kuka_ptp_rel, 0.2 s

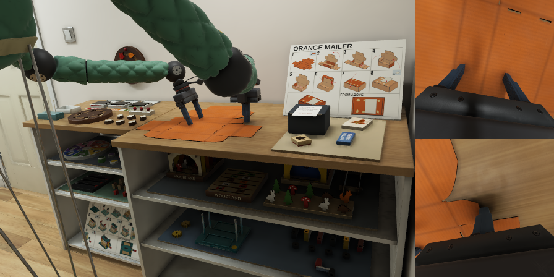R joints 40 20 -41 63 37 -87 20, 895 -231 16, 0 -1 -100, 7 -100 1, 0. L joints 45 17 -63 67 61 -68 -47, 852 -14 17, 2 -34 -94, -100 -7 0, 86. Torso joints 916. Base. Camera -277 -783 400, 80 51 -33, 50 -86 -9

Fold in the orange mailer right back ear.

R: PTP_REL {A1 -0.02, A2 0.25, A3 0.79, A4 0.77, A5 1.24, A6 -0.68, A7 -0.69}
L: PTP_REL {A1 0.00, A2 0.01, A3 -0.01, A4 0.06, A5 -0.03, A6 -0.01, A7 0.05}
